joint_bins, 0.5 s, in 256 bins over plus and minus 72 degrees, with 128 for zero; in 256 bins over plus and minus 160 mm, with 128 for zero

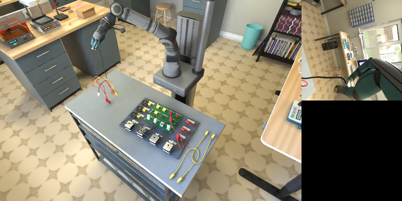R joints -34 37 -104 63 69 72 -67, 533 -178 1264, 23 -46 -86, 97 22 14, 6, tips 12 26 105, 13 50 105, 5 38 53. Torso joints 508. Base. Camera 1007 602 1758, -51 -45 -73, -62 78 -5

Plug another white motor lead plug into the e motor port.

117 121 124 136 124 134 113 0 128 129 128 128 128 128 128 128 128 128 128 128 128
